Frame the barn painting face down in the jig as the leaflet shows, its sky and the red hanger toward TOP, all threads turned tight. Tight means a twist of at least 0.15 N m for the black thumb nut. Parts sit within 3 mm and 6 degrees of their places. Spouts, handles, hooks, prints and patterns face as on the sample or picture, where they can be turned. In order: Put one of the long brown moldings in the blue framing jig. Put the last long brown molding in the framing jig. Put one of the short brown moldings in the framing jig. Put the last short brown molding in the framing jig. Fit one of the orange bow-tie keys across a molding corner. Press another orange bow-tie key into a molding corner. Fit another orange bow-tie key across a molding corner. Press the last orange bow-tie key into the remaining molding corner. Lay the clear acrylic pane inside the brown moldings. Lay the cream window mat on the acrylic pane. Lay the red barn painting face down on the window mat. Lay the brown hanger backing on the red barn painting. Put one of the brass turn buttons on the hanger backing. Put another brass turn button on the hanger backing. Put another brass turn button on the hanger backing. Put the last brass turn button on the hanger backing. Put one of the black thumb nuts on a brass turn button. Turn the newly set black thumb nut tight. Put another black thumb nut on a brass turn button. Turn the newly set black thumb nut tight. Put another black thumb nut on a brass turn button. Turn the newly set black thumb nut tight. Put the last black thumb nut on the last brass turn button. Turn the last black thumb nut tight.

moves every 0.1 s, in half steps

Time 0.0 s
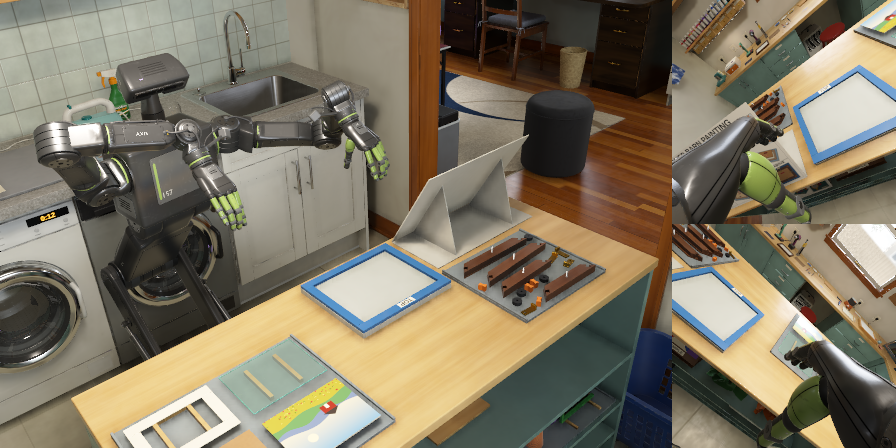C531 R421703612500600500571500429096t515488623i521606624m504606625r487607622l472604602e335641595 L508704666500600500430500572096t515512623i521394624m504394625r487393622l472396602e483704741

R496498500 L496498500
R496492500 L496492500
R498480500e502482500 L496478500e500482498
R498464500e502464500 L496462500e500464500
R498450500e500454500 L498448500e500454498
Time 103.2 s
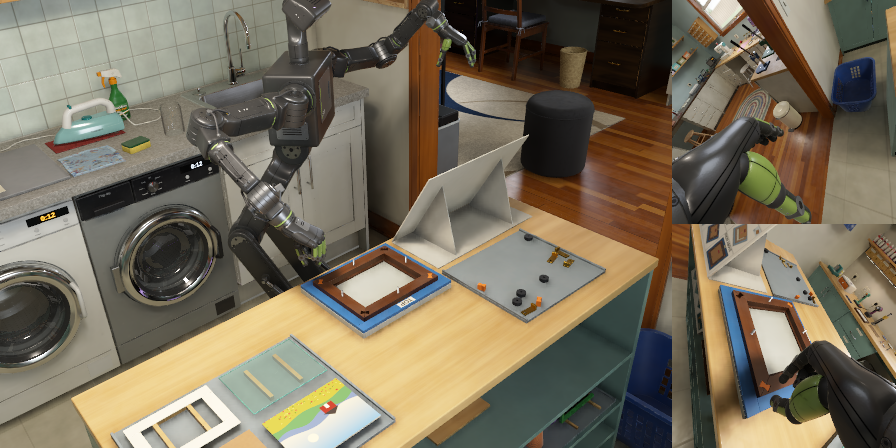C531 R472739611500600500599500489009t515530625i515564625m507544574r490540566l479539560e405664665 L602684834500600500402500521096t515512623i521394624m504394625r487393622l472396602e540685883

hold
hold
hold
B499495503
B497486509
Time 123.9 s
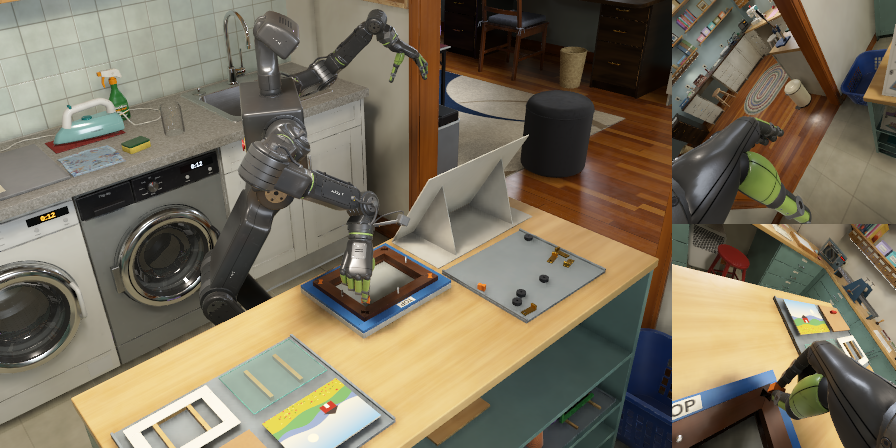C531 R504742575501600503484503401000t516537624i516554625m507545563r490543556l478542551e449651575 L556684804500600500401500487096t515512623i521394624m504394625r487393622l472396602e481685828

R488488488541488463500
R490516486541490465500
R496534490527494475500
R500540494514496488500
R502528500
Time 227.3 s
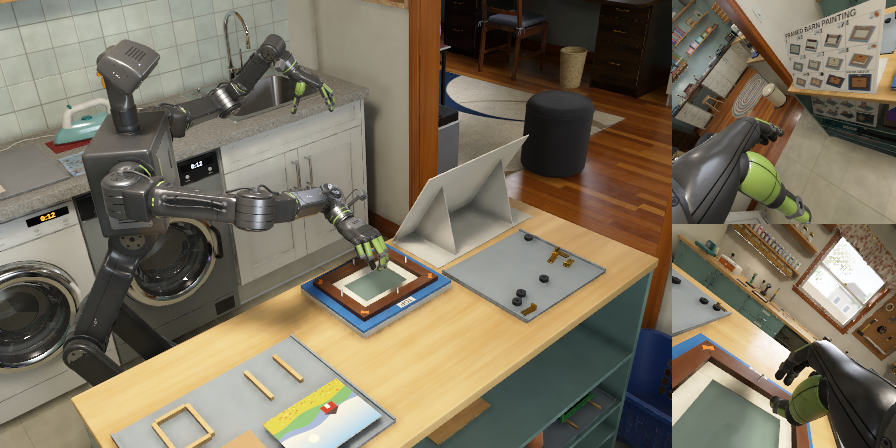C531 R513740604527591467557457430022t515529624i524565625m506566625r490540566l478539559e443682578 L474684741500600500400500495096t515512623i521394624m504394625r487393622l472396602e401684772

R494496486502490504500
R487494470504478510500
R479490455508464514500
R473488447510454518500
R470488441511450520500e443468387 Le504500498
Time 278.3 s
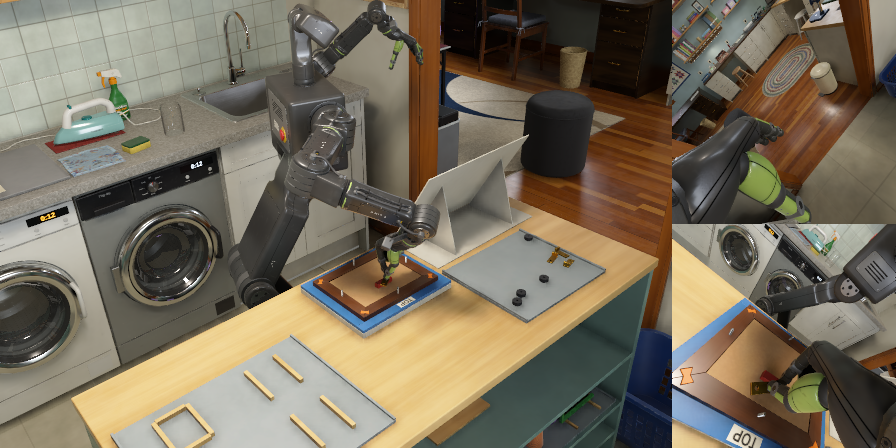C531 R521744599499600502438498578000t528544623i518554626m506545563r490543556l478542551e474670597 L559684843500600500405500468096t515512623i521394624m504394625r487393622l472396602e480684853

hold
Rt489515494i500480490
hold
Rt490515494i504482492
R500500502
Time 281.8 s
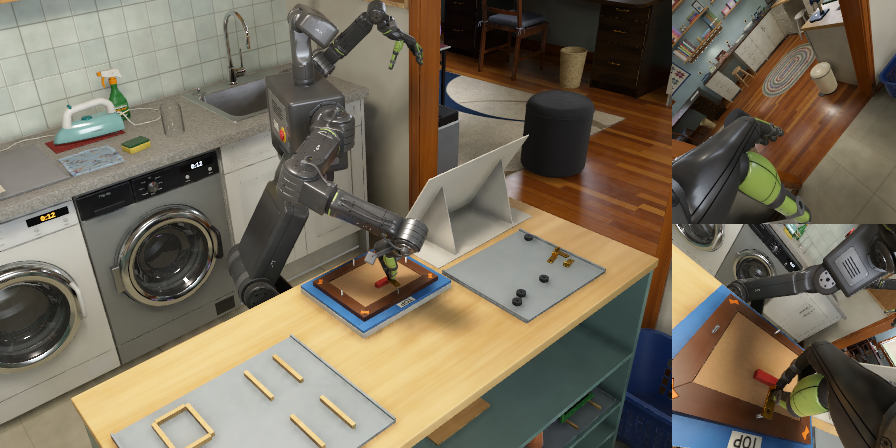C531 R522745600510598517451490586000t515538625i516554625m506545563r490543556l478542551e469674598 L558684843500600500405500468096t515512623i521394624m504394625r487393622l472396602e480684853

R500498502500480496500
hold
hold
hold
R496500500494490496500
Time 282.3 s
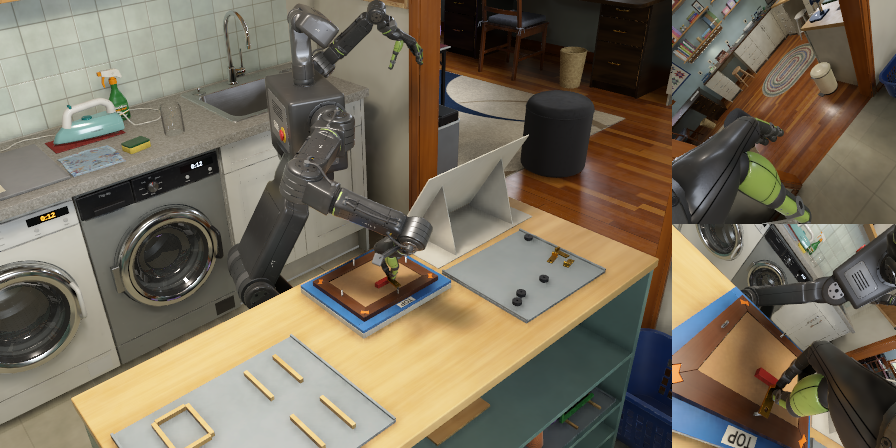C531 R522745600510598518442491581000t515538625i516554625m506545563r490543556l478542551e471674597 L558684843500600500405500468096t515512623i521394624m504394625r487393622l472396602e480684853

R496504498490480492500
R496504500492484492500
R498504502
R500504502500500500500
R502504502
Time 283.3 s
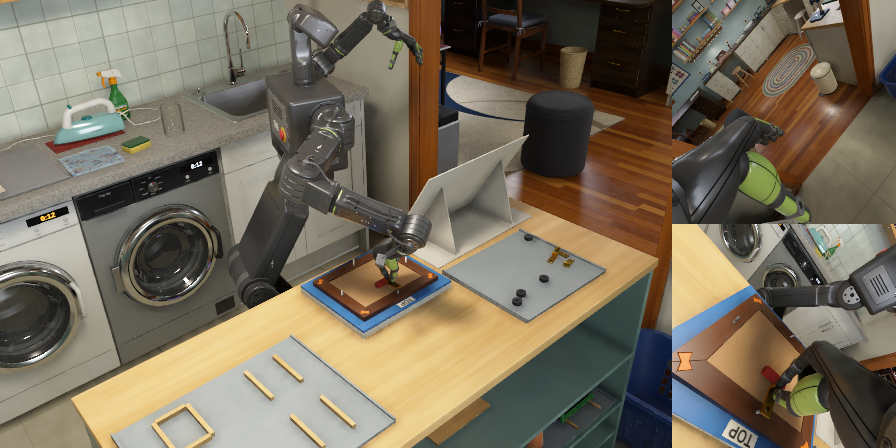C531 R522747600513598515435497576000t515539624i516555626m506545563r490543556l478542551e470674597 L558684843500600500405500468096t515512623i521394624m504394625r487393622l472396602e480684853

hold
hold
R500500500
hold
hold
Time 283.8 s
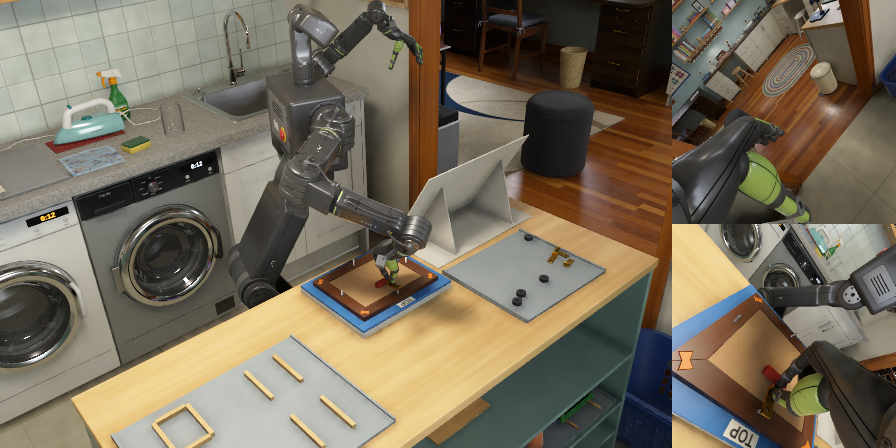C531 R522748600513598515435497576000t516539624i516555625m506545563r490543556l478542551e470674597 L558684843500600500405500468096t515512623i521394624m504394625r487393622l472396602e480684853

R500498500
R500498498
hold
R500500500
R500502502
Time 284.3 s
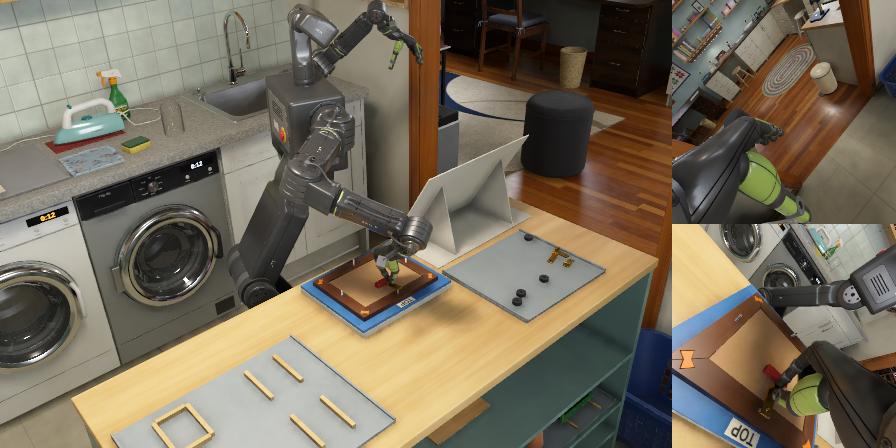C531 R522748599513598515435497576000t516539624i516555625m506545563r490543556l478542551e471675597 L558684843500600500405500468096t515512623i521394624m504394625r487393622l472396602e480684853

R500504500
hold
hold
hold
R498500502502502502500t502511496
R500502502504504504500
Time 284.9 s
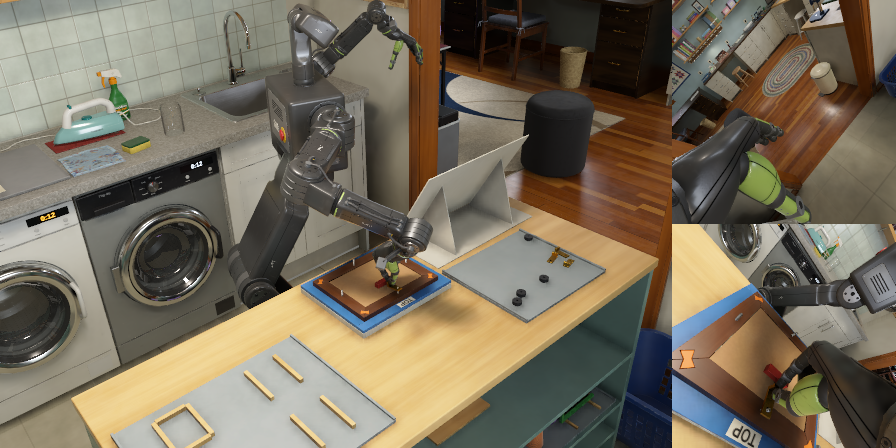C531 R522749599512598516436495577000t516539624i516555625m506545563r490543556l478542551e471675597 L558684843500600500405500468096t515512623i521394624m504394625r487393622l472396602e480684853

R500504502506506504500
R502504502506506504500
R500506502
R498506502
R498504502
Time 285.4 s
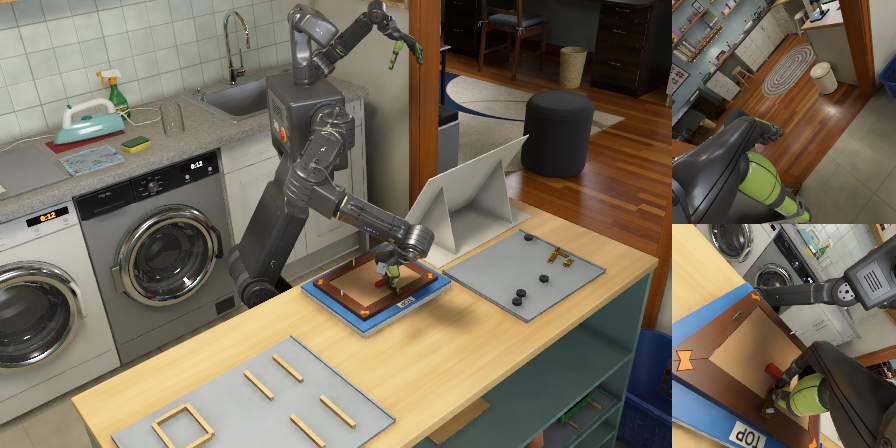C531 R522751599510598519438491578000t516539624i516555625m506545563r490543556l478542551e473676597 L559684843500600500405500468096t515512623i521394624m504394625r487393622l472396602e480684853

hold
hold
R502500502500506500500
R502500502500512500500
R502500502500510500500
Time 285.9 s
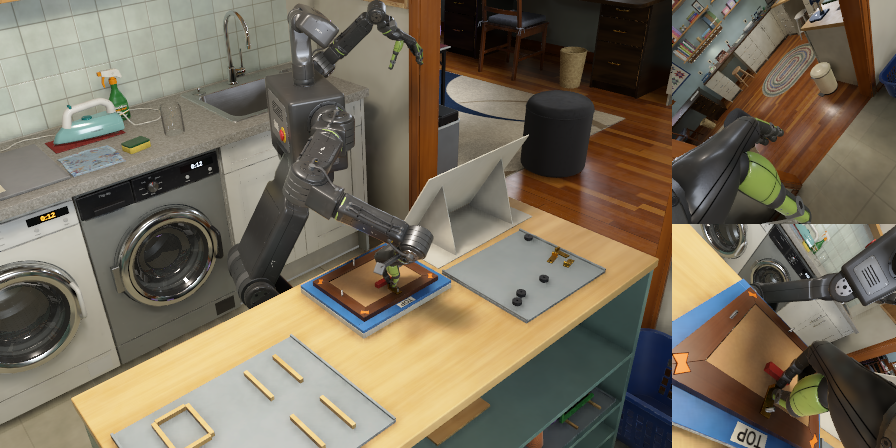C531 R523751600511598518442492581000t516539624i516555625m506545563r490543556l478542551e473676597 L558684843500600500405500468096t515512623i521394624m504394625r487393622l472396602e480684853

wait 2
Rt501509497i501491497
Rt500503499i500497499
Rt500499500i500501500
Rt500497500i499503500
Rt500495500i499505500
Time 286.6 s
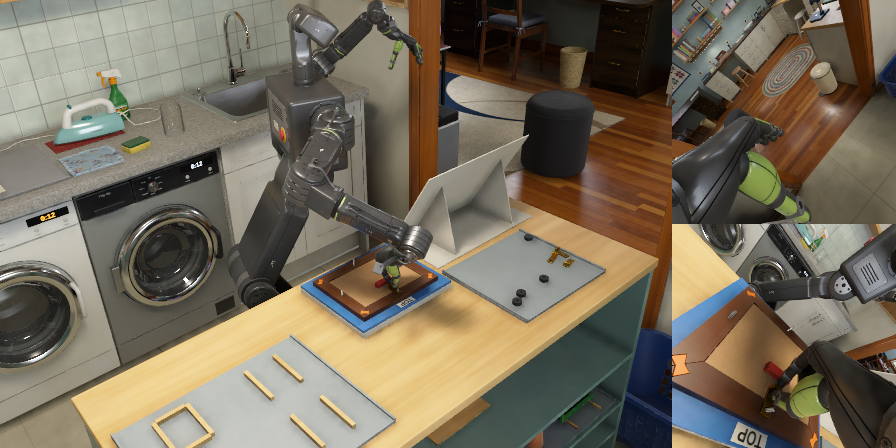C531 R523751600511598518443492582000t516537624i516557626m506545563r490543556l478542551e472676597 L558684843500600500405500468096t515512623i521394624m504394625r487393622l472396602e480684853

Rt500493500i499506500m500500502r500498504l501498503
Rt500493500m500499507r500499503l500499502
Rt500493500m500499505r500498507l501498505
R498496500i500503500r500499504l500499504
R498476500t500495501i500503500m500499504r500500504l500500502
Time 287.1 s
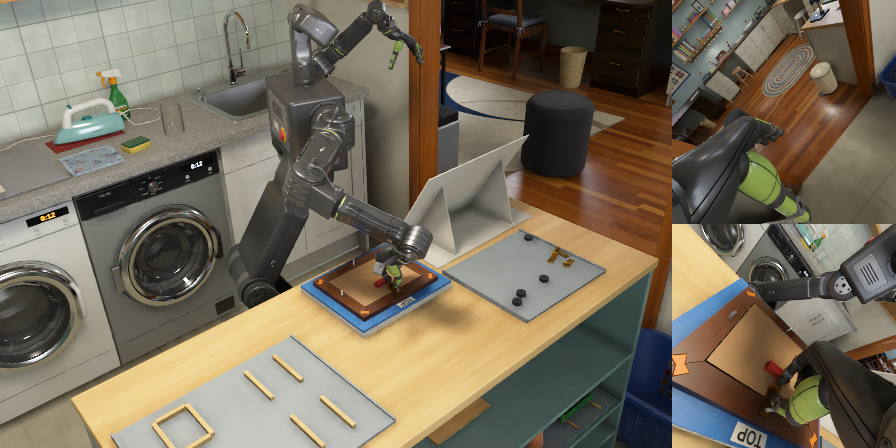C531 R523750600511598518443492582007t515530624i516562625m506544569r490541562l478539557e472676597 L558684843500600500405500468096t515512623i521394624m504394625r487393622l472396602e480684853

R504454500498504500500t500497501i500503500r500500502l500500502
R526438491496516502500t500501500i499500500r500500502l501499502
R552436483492528506500t500503500i500499500m500500502r500500502l501499503
R577456472490540510500t500503500m500501502r500500502
R593480466488550512500t500502500r500499501
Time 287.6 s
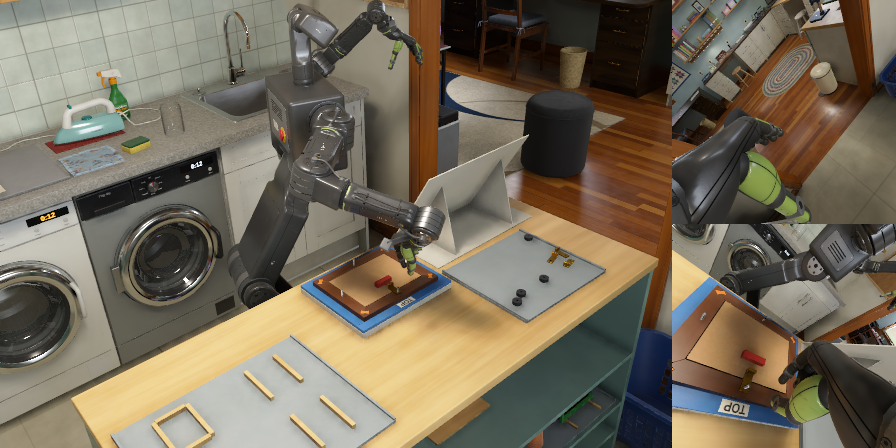C531 R535737595509599509464494593007t515531624i516562625m506543574r490541566l479539560e476673596 L558684843500600500405500468096t515512623i521394624m504394625r487393622l472396602e480684853

R599498461488554514500r500499501
R591506464488550514500
R571506472490538510500
R546506483494526506500
R522502491496514502500
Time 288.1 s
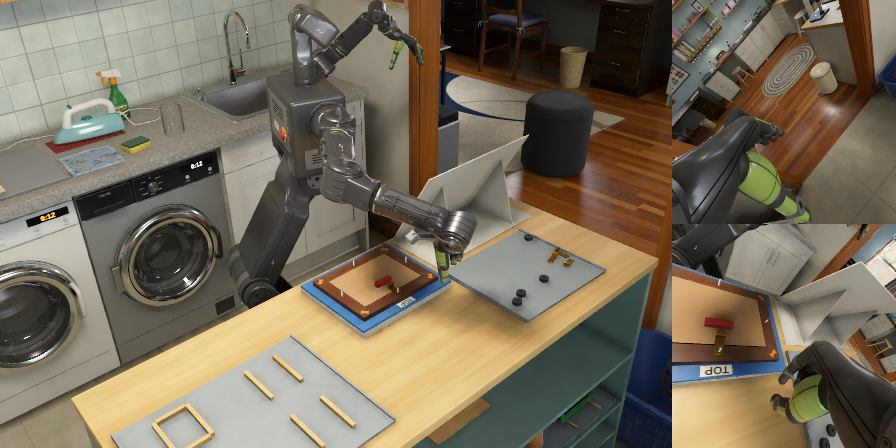C531 R554739587500600501498499600006t515531624i516562625m506544574r490540566l479539560e494674594 L559684843500600500405500468096t515512623i521394624m504394625r487393622l472396602e480684853

R504498498498504500500
hold
R496498502
hold
hold
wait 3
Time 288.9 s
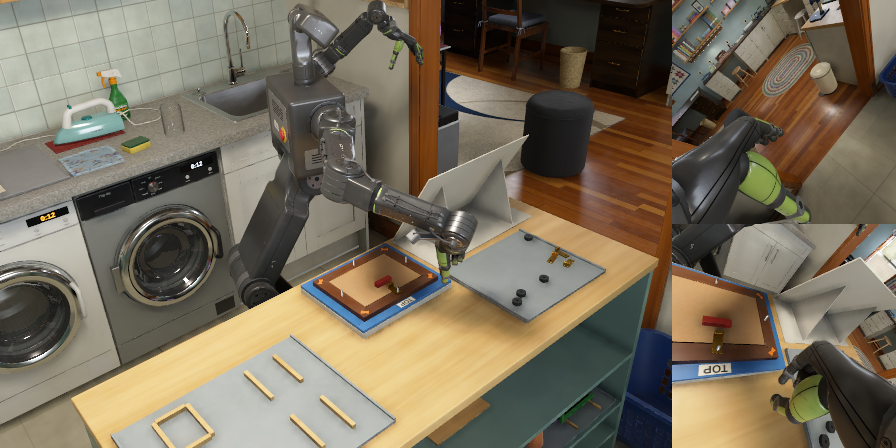C531 R554739587500600500500500600006t515531624i516562625m506544574r490540566l479539560e495674594 L559684843500600500405500468096t515512623i521394624m504394625r487393622l472396602e480684853

B503501499
B510504498
B522508496
B533513494
B543516491
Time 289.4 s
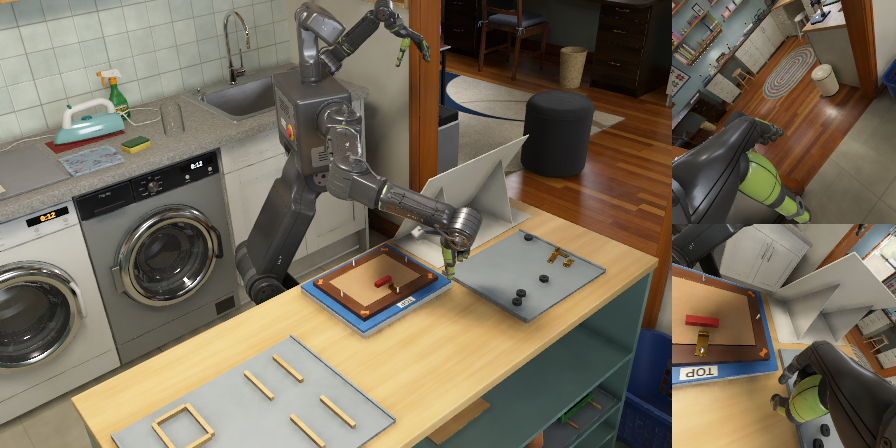C531 R558739590501600500501500600006t515531624i516562625m506544574r490540566l479539560e500674599 L565683846500600500405500469096t515512623i521394624m504394625r487393622l472396602e488684859

B550519490
R502498504 B555521489
B558522489
B558521488
B554520489
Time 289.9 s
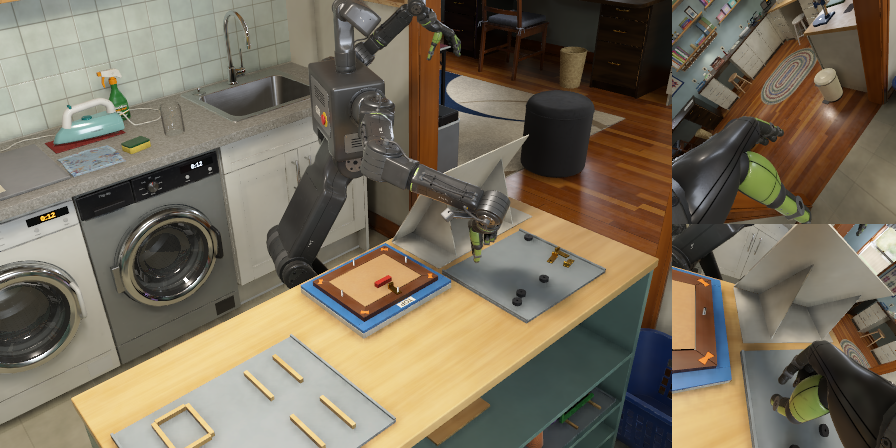C531 R580739609500600500506500600006t515531624i516562625m506544574r490540566l479539560e519674618 L599684864500600500404500474096t515512623i521394624m504394625r487393622l472396602e518684877

B549519490
B542516492
B533512493
B522508496
B511505498
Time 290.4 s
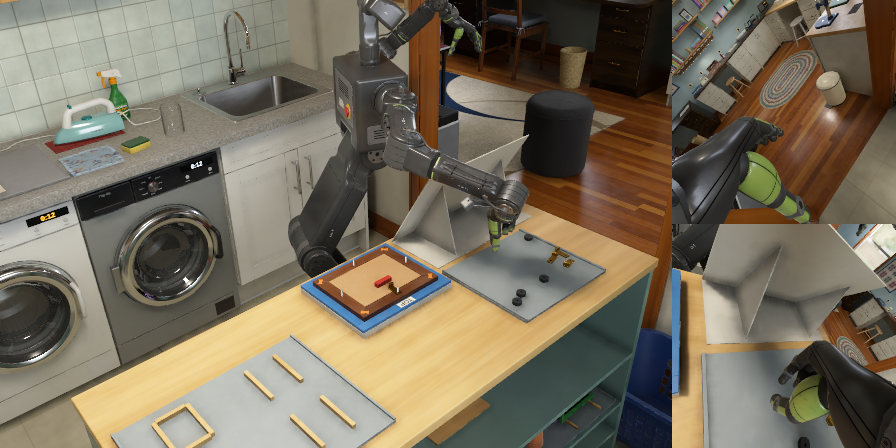C531 R593739619500600500508500600006t515531624i516562625m506544574r490540566l479539560e533674630 L618684874499600500403499476096t515512623i521394624m504394625r487393622l472396602e539684890

hold
hold
hold
hold
hold
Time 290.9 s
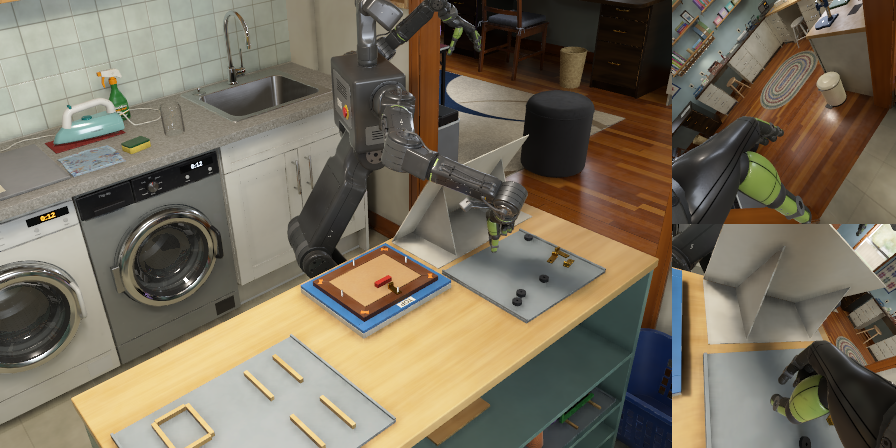C531 R592739618500600500508500600006t515531624i516562625m506544574r490540566l479539560e533674631 L617684873500600500403500476096t515512623i521394624m504394625r487393622l472396602e540684890

hold
hold
hold
hold
R518494510500508500500t500501500
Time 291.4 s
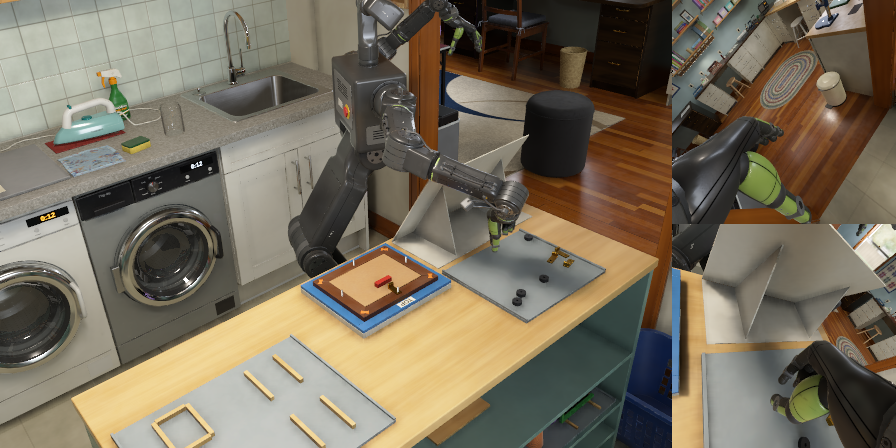C531 R593739618500600500509500600006t515531624i516562625m506544574r490540566l479539560e534674631 L618684873500600500403500476096t515512623i521394624m504394625r487393622l472396602e540684890

R545490521500516500500t500505499i500496499m500500499r500500499l500501499
R575486532500526500500t500502500i500498500m499500500r501500500l500501500
R595484540500536500500t500503499i500498499m500500499r500500499
R607488545500540500500t500499501i500500501m500500501r500500501l501500500
R609494547500540498500t500502500i500498500m501500500r499500500
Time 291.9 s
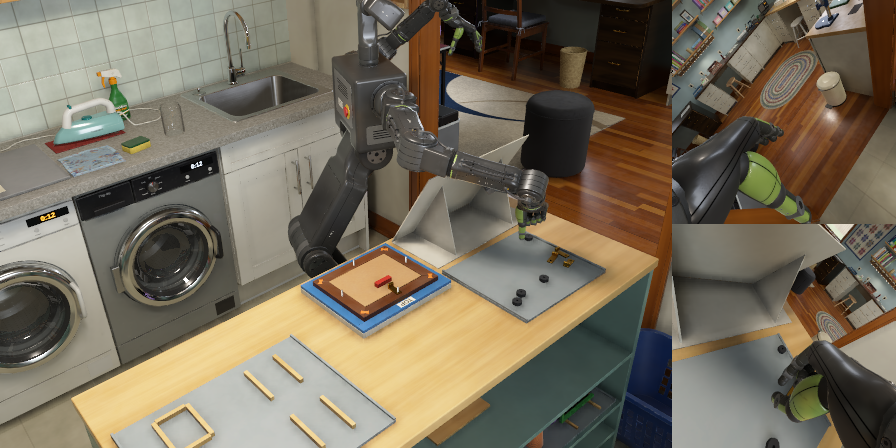C531 R616737628499600500537500593002t515534624i516560625m506543574r490540566l479540559e542675631 L618684873500600500403500476096t515512623i521394624m504394625r487393622l472396602e540684890

R609502547500540498500t501506498i501494498m500500498r500501498l500500498
R605512545498540498500t500499500i500501500m500500501r500501500l500499500
R587538536498532498500m500500501r500500501
R561564526500524498500l500500501
R530566511
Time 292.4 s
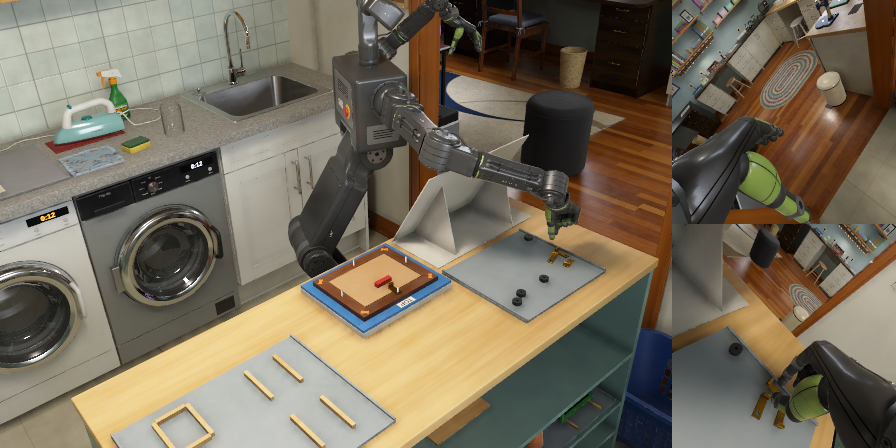C531 R639747638499600501562500579003t515534624i516560625m507544574r490540566l478539559e557676633 L618684873500600500403500476096t515512623i521394624m504394625r487393622l472396602e540684890

R508550502498504498500
R496526500
hold
hold
hold
hold
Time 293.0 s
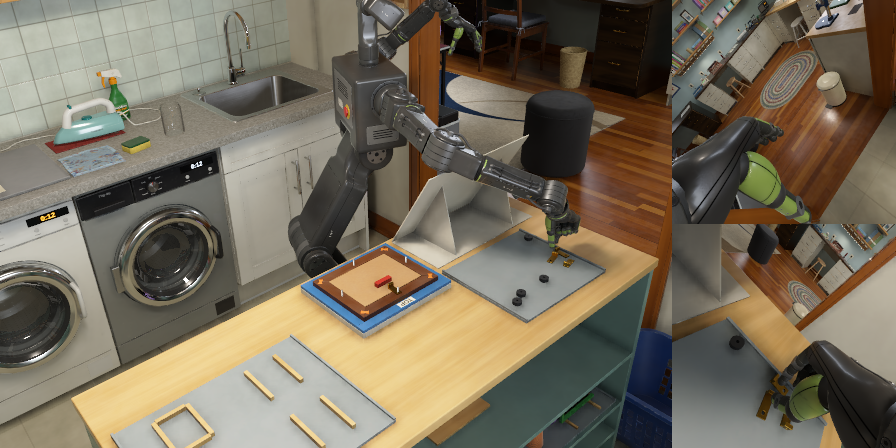C531 R639752637500600500562500578003t515534624i516560625m507544574r490540566l478539559e559677633 L618684873500600500403500476096t515512623i521394624m504394625r487393622l472396602e540684890

hold
R502510498500498500500
R504520494500496500500
R502524496500496500500
R498524498
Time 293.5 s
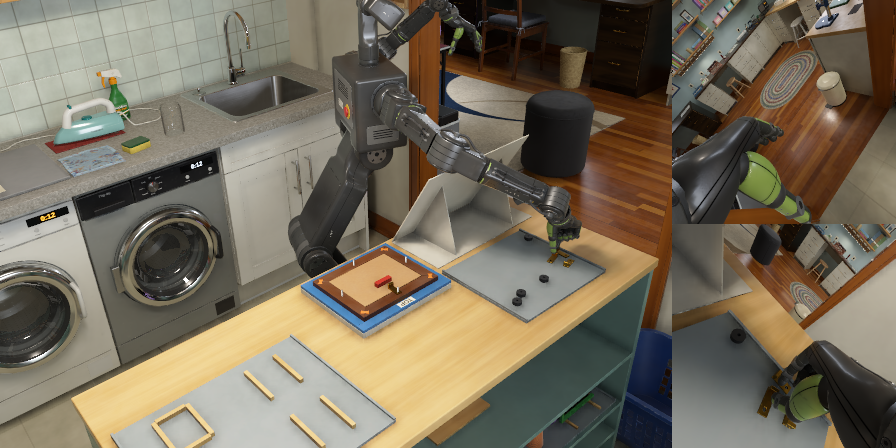C531 R640757636500600500560500580003t515534624i516560625m507544574r490540566l478539559e563678634 L618684873500600500403500476096t515512623i521394624m504394625r487393622l472396602e540684890

R498520500
R498516502
hold
hold
hold
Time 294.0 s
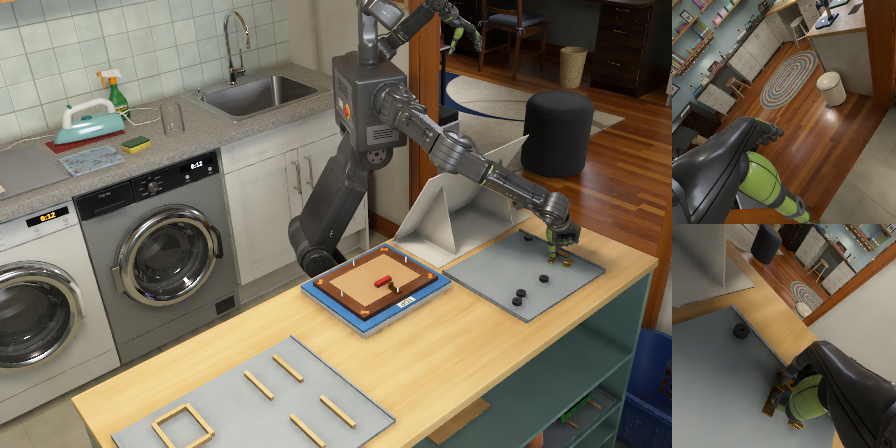C531 R640760637500600500561500580003t515534624i516560625m507544574r490540566l478539559e564679635 L618684873500600500403500476096t515512623i521394624m504394625r487393622l472396602e540684890

R498498502t500505500i500496500
R498498504
Rt500505500i500496500
R498494502t500505500i500501500
R498478500t500504500
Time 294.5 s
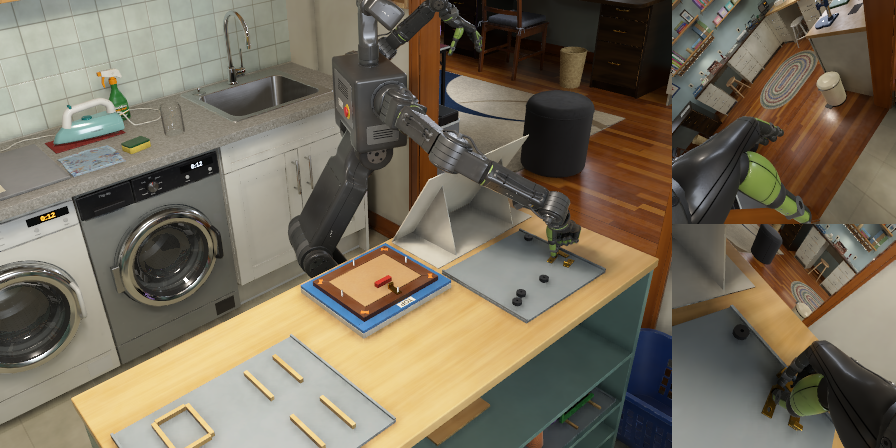C531 R640759637500600500560500580000t515539625i516558626m507544574r490540566l478539559e564679635 L618684873500600500403500476096t515512623i521394624m504394625r487393622l472396602e540684890

R498458500t500501499i500497499
R498430502t500504498i501491498m500500499r500500499l501500499
R496414502t501508497i502487496m500500497r500500497l501500497
R496420502t501511496i502488496
R496442502m500500497r500500497l501500497
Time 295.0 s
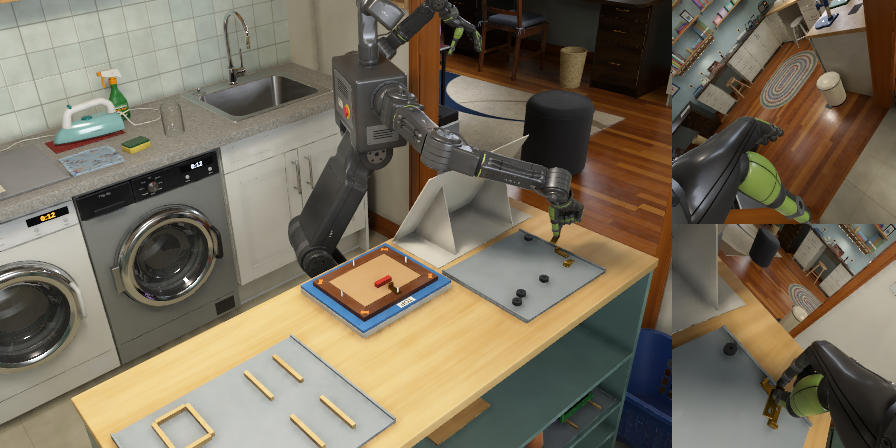C531 R640741637500600500560500580000t515539624i516555625m507544572r490540564l479539557e558676633 L618684873500600500403500476096t515512623i521394624m504394625r487393622l472396602e540684890

R498470502m500500497r500500497l501500498
Rm500500497l500500498
Rm500500497r500500497l500500498
hold
R494496500m500500497r500501497l500501498
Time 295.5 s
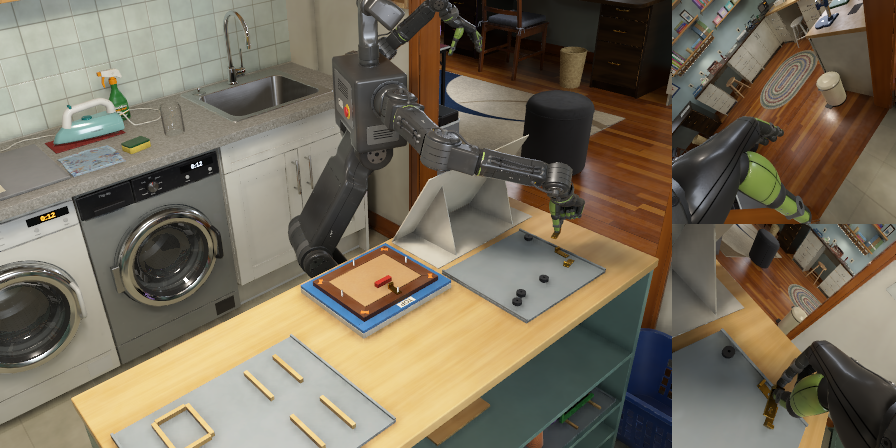C531 R640740637500600500560500580000t515539624i516556625m507544568r490540560l479539554e557676633 L618684873500600500403500476096t515512623i521394624m504394625r487393622l472396602e540684890

R474492495
R450490487502502500500m500500497r500501498l500501498
R419486480502504500500e422496486
R397484475500506500500m500501498r500501498l500501499e402498489
R385482471500506500500e394492497
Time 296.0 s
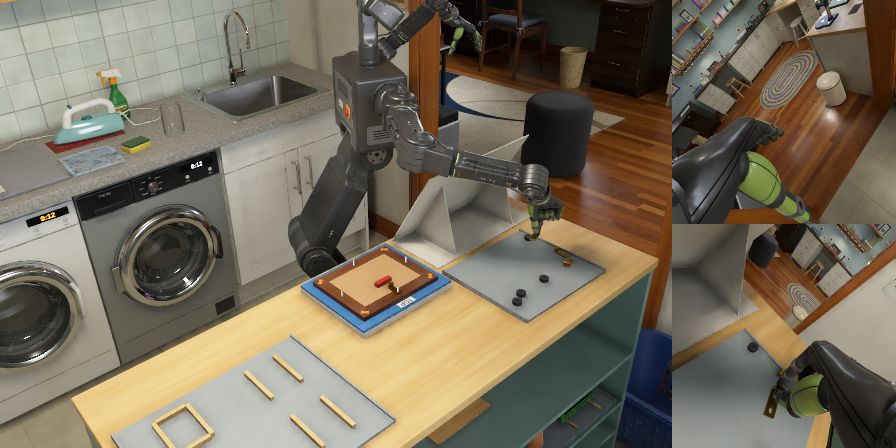C531 R622737632500600500563500578000t515539624i516556625m507545564r490541557l478541551e542675631 L618684873500600500403500476096t515512623i521394624m504394625r487393622l472396602e540684890

R381482469502504500500e396488505
R381484469502504500500t502511496m500500499r499502499
R383486471500506500500
R383488471500506500500
R381488469502506500500
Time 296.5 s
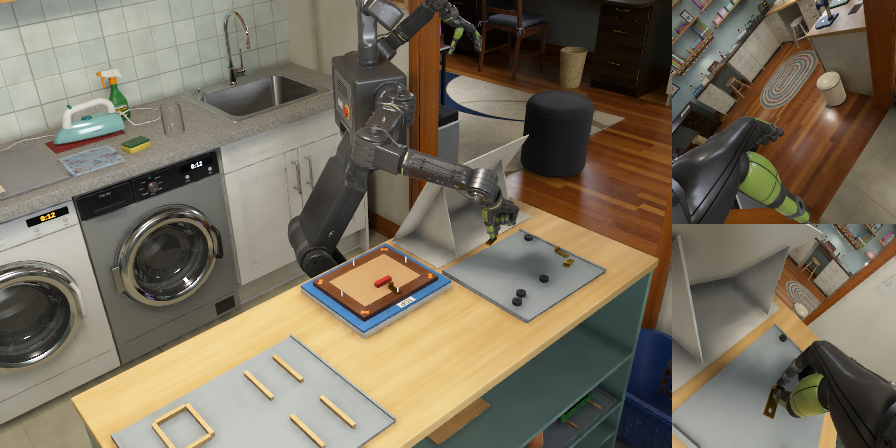C531 R590734623501600500567499574000t515540624i516556625m507545563r490543556l478541551e514672635 L618684873500600500403500476096t515512623i521394624m504394625r487393622l472396602e540684890

R381490469502504500500
R381494469502504500500
R381496469500506502500
R383498469500506502500
R383498471500506500500
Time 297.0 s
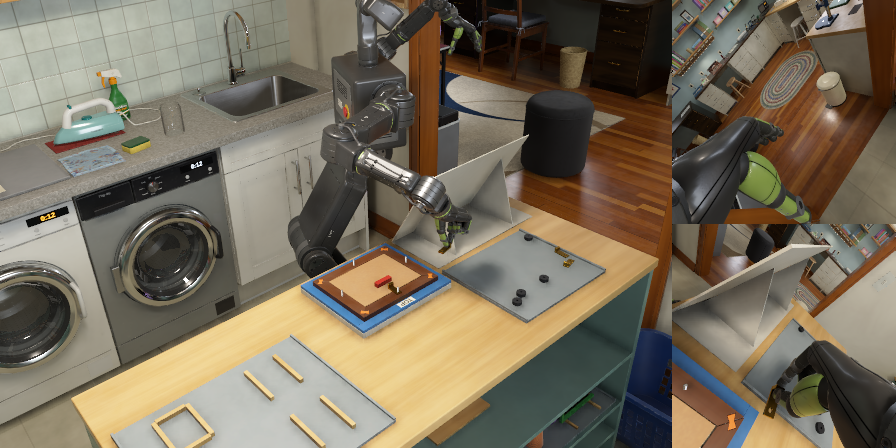C531 R559733614501600501571498571000t515540624i516556625m507545563r490543556l478541551e494672644 L617684873500600500403500476096t515512623i521394624m504394625r487393622l472396602e540684890

R385500471502506500500e463474529
R391502473e490420518
R399502473500504502500e512404508
R399504471498506502500e514432506
R393506469498506500500e506474502
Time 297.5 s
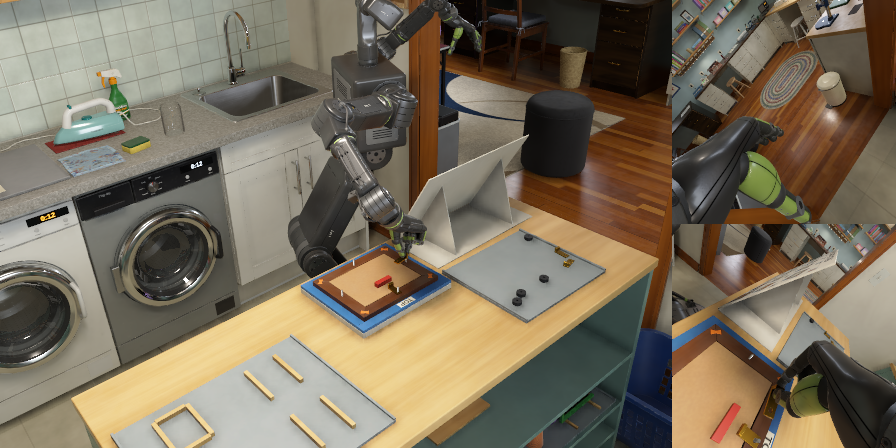C531 R530734606501600502574498567000t515540624i516556625m507545563r490543556l478541551e491658649 L618684873500600500403500476096t515512623i521394624m504394625r487393622l472396602e540684890

R385508469500504500500e500504500
R383510469500504500500e494530496
R387516471500504502500
R393522473500504502500
R421532480500504502500e504576486
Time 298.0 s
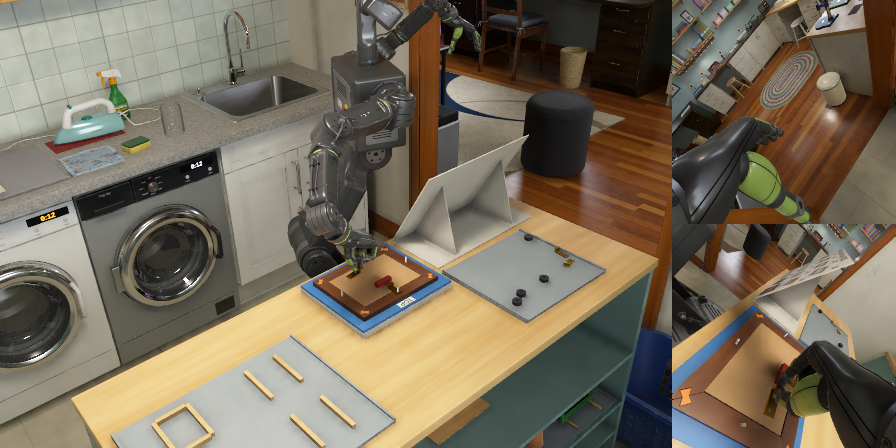C531 R502738599502600502577497564000t515540624i516556625m507545563r490543556l478541551e490667648 L617684873500600500403500476096t515512623i521394624m504394625r487393622l472396602e540684890

R460540491
R488532498
R500512500500500502500
hold
R502498502
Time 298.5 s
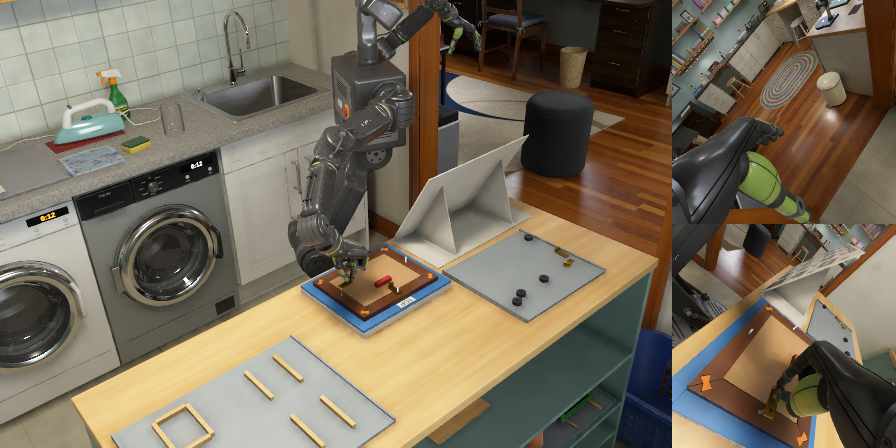C531 R496744597502600502577497563000t515540624i516556625m507545563r490543556l478541551e491676646 L617684873500600500403500476096t515512623i521394624m504394625r487393622l472396602e540684890

hold
hold
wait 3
R506498502
hold
hold
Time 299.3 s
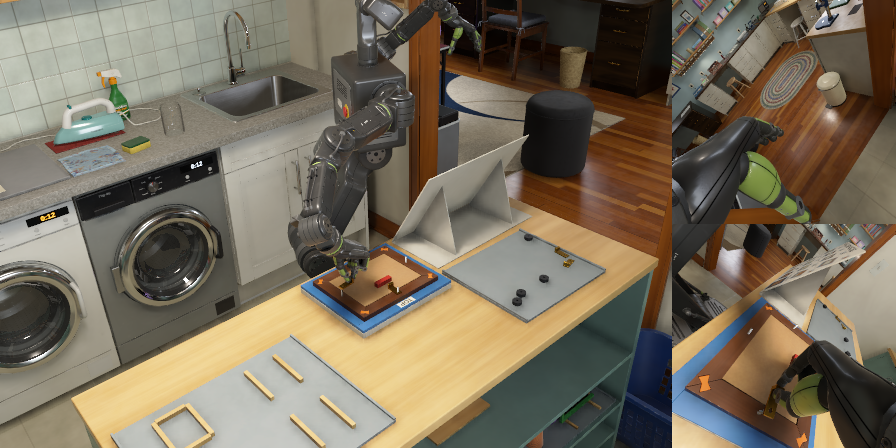C531 R497744597502600502577497563000t515540624i516556625m507545563r490543556l478541551e491675646 L617684873500600500403500476096t515512623i521394624m504394625r487393622l472396602e540684890

hold
R500502502502506500500
R498508502506510500500
R500510502504508500500
R502506500
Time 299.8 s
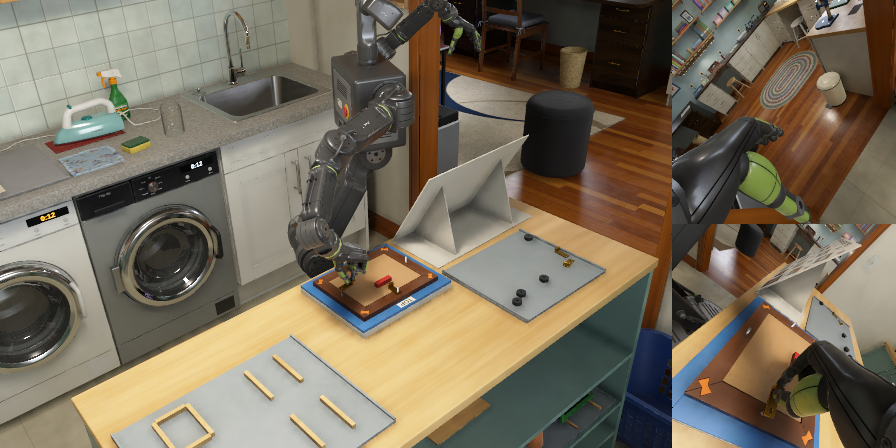C531 R497746597502600504581496559000t515540624i516556625m507545563r490543556l478541551e492678646 L617684873500600500403500476096t515512623i521394624m504394625r487393622l472396602e540684890

R502504500
R502504500
R502502502
R502502502
R500502502
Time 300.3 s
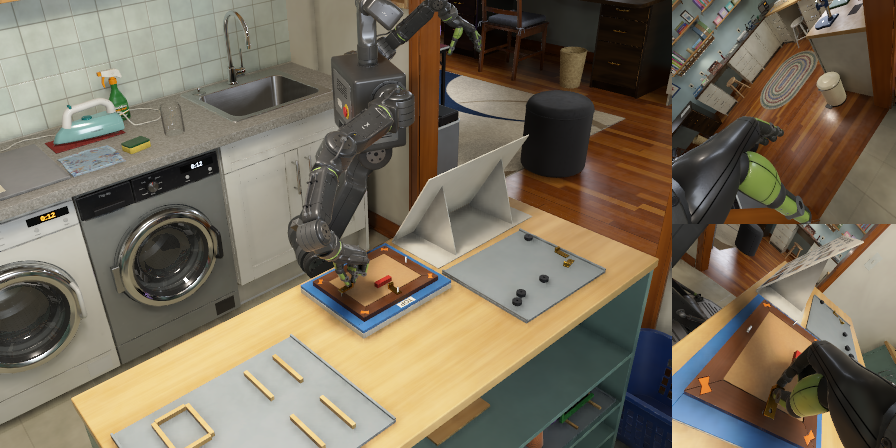C531 R497747597502600504581496559000t515540624i516556625m507545563r490543556l478541551e492679646 L617684873500600500403500476096t515512623i521394624m504394625r487393622l472396602e540684890

R500504502
hold
hold
hold
R502504502500502500500
R502512500500504500500
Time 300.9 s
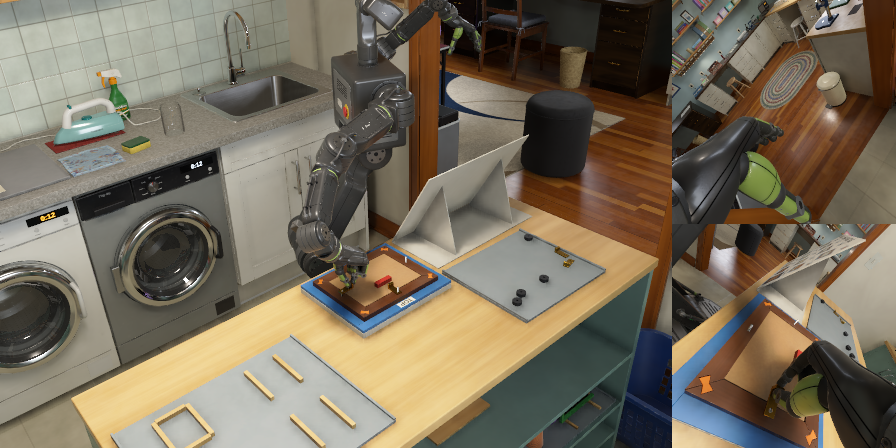C531 R497749597502600504581496559000t515540624i516556625m507545563r490543556l478541551e492680646 L617684873500600500403500476096t515512623i521394624m504394625r487393622l472396602e540684890

R502514500500504500500
R502510500500504502500
R502506502
R502502504500500500500t502510497
hold
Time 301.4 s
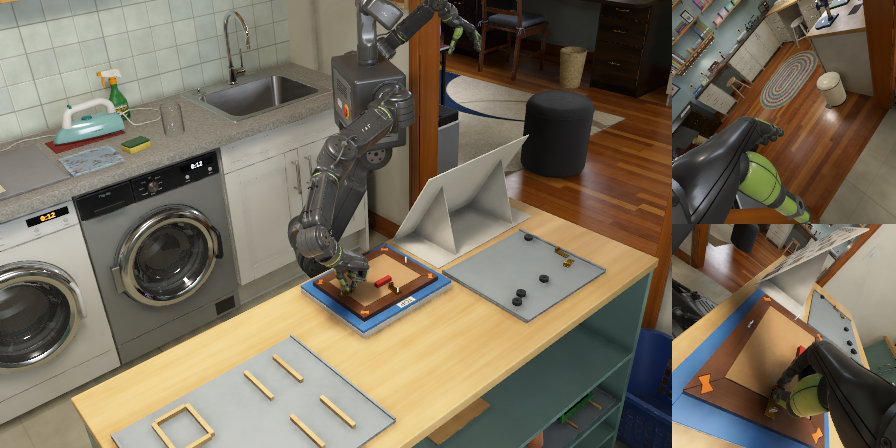C531 R497751597502600504582496557000t515540624i516556625m507545563r490543556l478541551e492682646 L617684873500600500403500476096t515512623i521394624m504394625r487393622l472396602e540684890

hold
hold
R500500500t501505498i501495498
Rt500500499i500499500
Rt500497500i500502500
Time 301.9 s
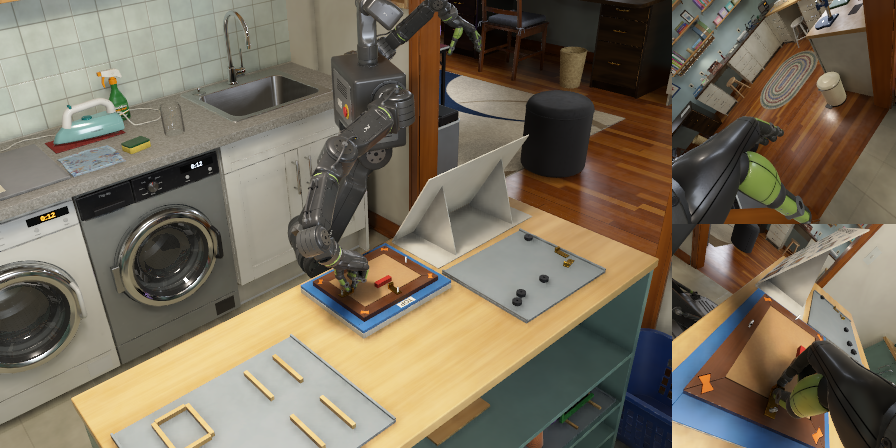C531 R497752597502600504582496557000t515539624i516557626m507545563r490543556l478541551e493682645 L617684873500600500403500476096t515512623i521394624m504394625r487393622l472396602e540684890

R502498502t500495501i500504500
Rt500493501i499505500m500500502r500499502l500500502
Rt500492501i499504500m500497504r501496503l500499504
Rt500492501m500500505r500499505l500499503
Rt500493501m499500504r500499503l501498505
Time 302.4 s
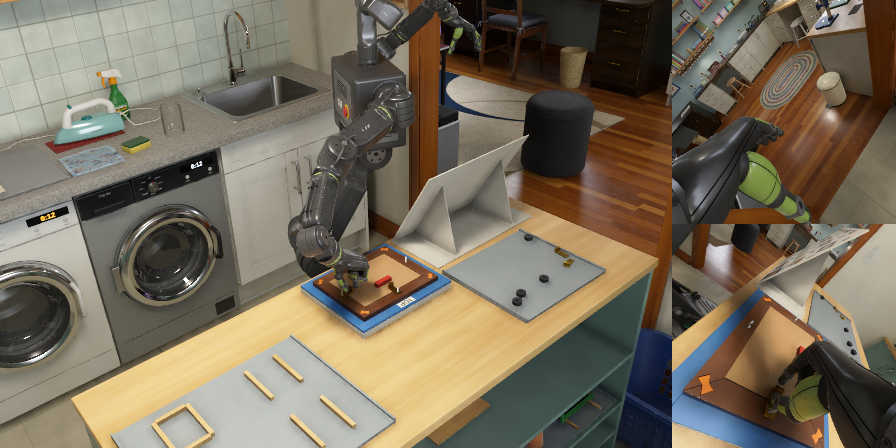C531 R497751597502600504582496557006t515532624i515562625m507544567r490541560l478540555e492682646 L617684873500600500403500476096t515512623i521394624m504394625r487393622l472396602e540684890

R500488500m499500502r500501505l501500503
R500466500t499495500m499501504
R518446500l500500502
R550436499498498500500t500501500m500501503r500500502
R582444498498496498500t500503500m500500502
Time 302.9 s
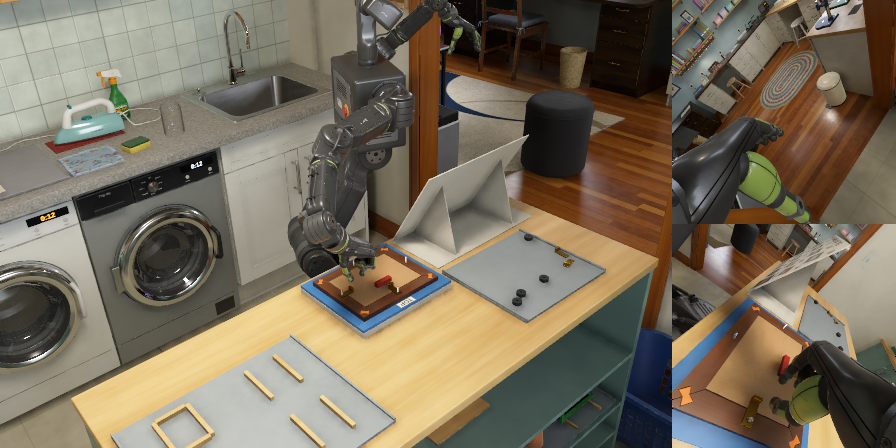C531 R501742597502600504582496557011t515527624i515562625m506545571r490541564l478540559e490674647 L617684873500600500403500476096t515512623i521394624m504394625r487393622l472396602e540684890

R604464497498496498500t500504500r500499501
R618482497498496498500m500500502r500499501l501499501e518472490
R620488495498496498500e528474485
R618488497496494498500m500499501e532480481
R618488501496494498500e530496481
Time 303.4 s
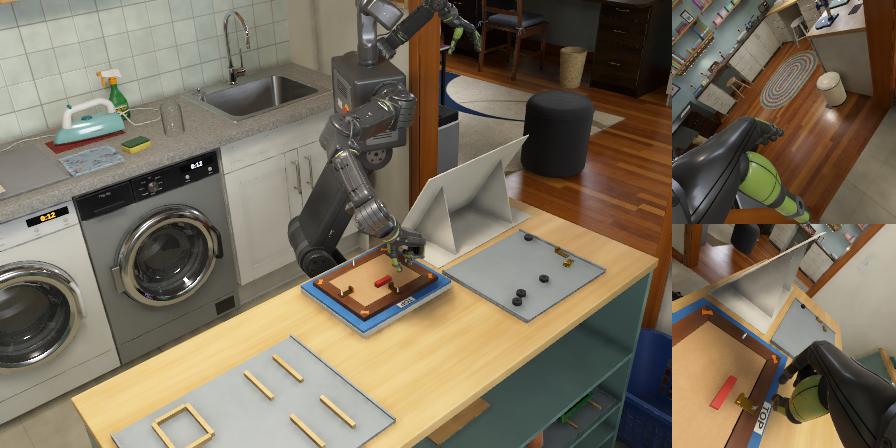C531 R534736596502600501579497562007t515531624i515562625m506544574r490540566l479539560e495666644 L617684873500600500403500476096t515512623i521394624m504394625r487393622l472396602e540684890

R618488505498496498500e531506479
R618490505498496498500
R616492509496494498500e539516475
R618494511496494498500e541522477
R618494513496496496500e549510477
